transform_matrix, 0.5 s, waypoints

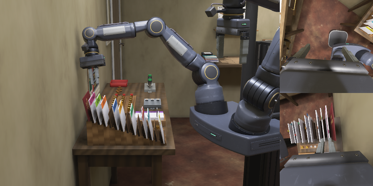R 600 -290 262, 4 39 -92, 89 -42 -14, 13. L 303 327 443, 0 0 -100, 0 -100 0, 110. Base. Camera 981 1258 619, -35 -90 -25, -93 37 -1
right matrix: 0.447 0.894 0.038 0.600 0.816 -0.424 0.393 -0.290 0.368 -0.144 -0.919 0.262; gripper: 0.013
left matrix: 1.000 0.000 -0.002 0.303 0.000 -1.000 0.000 0.327 -0.002 0.000 -1.000 0.443; gripper: 0.110
base: 0.000 0.000 0.000

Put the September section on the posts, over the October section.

right matrix: 0.401 0.915 0.046 0.616 0.850 -0.390 0.355 -0.264 0.343 -0.103 -0.934 0.212
